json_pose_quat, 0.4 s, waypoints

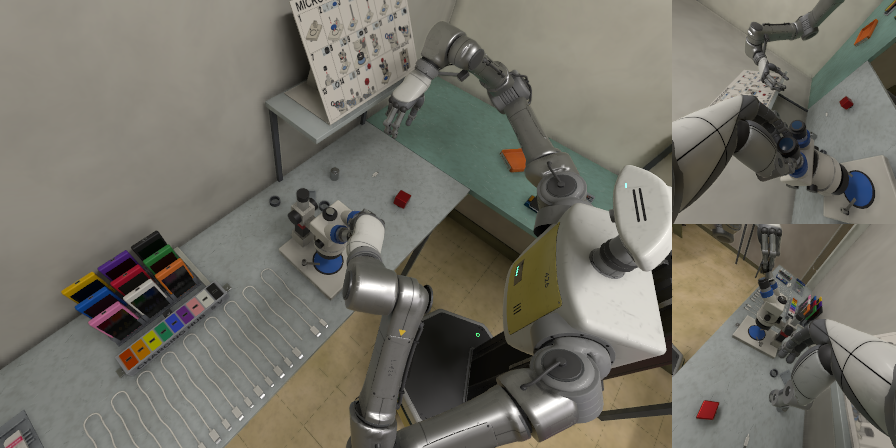R 544 -308 354, 0 0 -100, 49 87 -1, 54, tips 13 16 134, 25 86 136, 7 85 136, -11 43 71. L 552 79 336, 38 -36 -85, 3 92 -38, 29, tips 15 -27 134, 26 -73 136, 7 -72 135, -12 -46 60. Base. Camera 501 491 995, 13 -54 -83, -94 -34 7
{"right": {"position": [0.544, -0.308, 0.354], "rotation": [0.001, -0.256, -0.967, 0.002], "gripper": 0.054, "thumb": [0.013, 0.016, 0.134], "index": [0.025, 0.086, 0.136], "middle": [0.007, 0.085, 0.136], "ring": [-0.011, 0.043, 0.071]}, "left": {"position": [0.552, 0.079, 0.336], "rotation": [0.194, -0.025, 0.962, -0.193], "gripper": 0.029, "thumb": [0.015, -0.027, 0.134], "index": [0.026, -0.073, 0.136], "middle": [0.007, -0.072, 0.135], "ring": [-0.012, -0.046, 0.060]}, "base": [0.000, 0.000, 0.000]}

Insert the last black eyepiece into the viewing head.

{"right": {"index": [0.025, 0.085, 0.136], "ring": [-0.011, 0.044, 0.071]}, "left": {"position": [0.556, 0.076, 0.331], "rotation": [0.193, -0.017, 0.958, -0.212], "gripper": 0.014, "thumb": [0.017, -0.044, 0.130], "index": [0.024, -0.062, 0.134], "middle": [0.006, -0.065, 0.132], "ring": [-0.012, -0.046, 0.061]}}
